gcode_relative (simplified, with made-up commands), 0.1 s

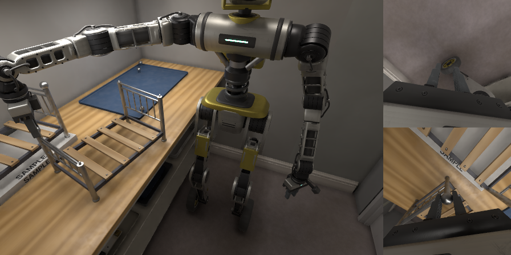R 521 -524 994, 0 0 -100, -57 -82 0, 26. L 49 350 513, 0 0 -100, 71 -71 0, 30. Base. Camera 826 142 1430, -73 -30 -62, -39 92 0

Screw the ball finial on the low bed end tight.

T1 G91 G1 X0.0 Y0.0 Z0.0 A0.0 B0.0 C-5.9 S18.3
